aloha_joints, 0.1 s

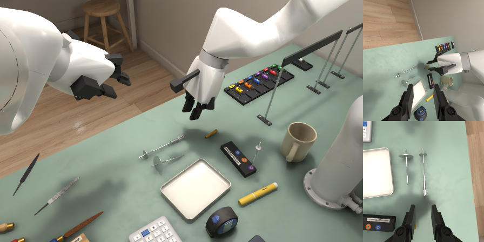R joints 88 -13 -68 146 12 31 -77, 432 -147 118, 3 33 -94, 100 -7 1, 30. L joints 32 -15 -12 134 52 48 -26, 457 68 285, 11 -70 -70, -29 -70 65, 38. Camera -14 264 668, 54 -45 -71, -61 -79 4
[0.562, -0.259, -0.203, 2.347, 0.900, 0.835, -0.454, 0.42, 1.536, -0.222, -1.193, 2.547, 0.201, 0.544, -1.335, 0.33]

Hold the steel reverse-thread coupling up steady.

[0.575, -0.208, -0.208, 2.303, 0.962, 0.857, -0.417, 0.42, 1.952, -0.117, -1.583, 2.530, 0.401, 0.510, -1.502, 0.33]
